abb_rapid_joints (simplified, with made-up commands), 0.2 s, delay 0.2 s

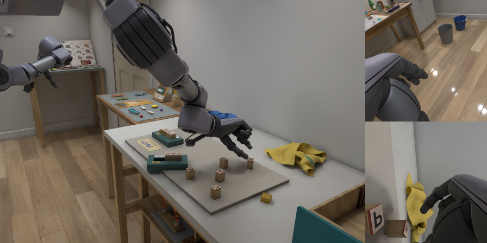R joints -35 50 96 138 41 -120, 291 -623 76, 14 -74 -66, 98 -1 21, 29, tips 15 16 124, 23 77 126, 5 43 74, -11 40 66, -27 38 60. L joints -12 -10 115 -48 -99 111, 319 349 175, 29 9 -95, 44 -90 5, 96, tips 15 12 123, 26 -105 124, 5 -106 125, -16 -106 122, -40 -102 103. Torso joints 660. Base. Camera -553 -830 458, 84 44 -32, 46 -89 0
T_ROB_R: MoveAbsJ [-35.3,50.3,95.9,137.8,40.8,-120.2], v10, fine, tool0;
T_ROB_R: g_MoveTo 29.1;
T_ROB_R: Set_thumb [14.9,15.7,124.4];
T_ROB_R: Set_index [23.1,76.6,126.1];
T_ROB_R: Set_middle [5.0,43.1,74.2];
T_ROB_R: Set_ring [-11.3,40.2,65.6];
T_ROB_R: Set_little [-27.1,37.8,59.7];
T_ROB_L: MoveAbsJ [-11.9,-9.5,115.0,-48.1,-99.4,110.8], v10, fine, tool0;
T_ROB_L: g_MoveTo 96.0;
T_ROB_L: Set_thumb [15.0,12.0,123.1];
T_ROB_L: Set_index [25.9,-105.4,124.4];
T_ROB_L: Set_middle [5.0,-106.2,125.3];
T_ROB_L: Set_ring [-16.1,-106.4,121.7];
T_ROB_L: Set_little [-39.7,-102.0,103.2];
Set_torso [659.9];
Set_base [0.0,0.0,0.0];

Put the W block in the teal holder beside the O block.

T_ROB_R: MoveAbsJ [-34.9,49.9,95.5,137.5,41.0,-120.2], v10, fine, tool0;
T_ROB_R: g_MoveTo 29.3;
T_ROB_R: Set_thumb [15.6,15.9,124.4];
T_ROB_R: Set_index [23.0,76.8,126.1];
T_ROB_R: Set_middle [5.0,43.2,74.3];
T_ROB_R: Set_ring [-11.5,40.1,65.7];
T_ROB_R: Set_little [-27.5,38.2,59.2];
Set_base [0.0,0.1,0.0];
